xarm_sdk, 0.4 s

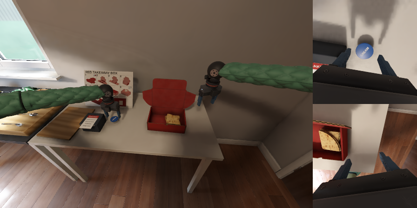R 738 -246 204, 0 0 -100, 32 -95 0, 84. L 719 370 56, -1 0 -100, -5 -100 0, 80. Base. Head 5 38. Camera 149 9 642, 78 7 -62, 9 -100 0
right.set_servo_cartesian([738.4, -246.5, 203.9, 179.9, 0.1, 18.7])
right.set_gripper_position(648)
left.set_servo_cartesian([718.5, 370.2, 56.1, 179.9, 0.4, -2.6])
left.set_gripper_position(617)
base.move(0.0, 0.0, 0.0)
head.move(5.0, 37.9)

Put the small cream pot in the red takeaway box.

right.set_servo_cartesian([738.3, -246.5, 203.8, 179.9, 0.0, 18.7])
left.set_servo_cartesian([717.9, 370.0, 28.5, 179.9, 0.1, -2.6])
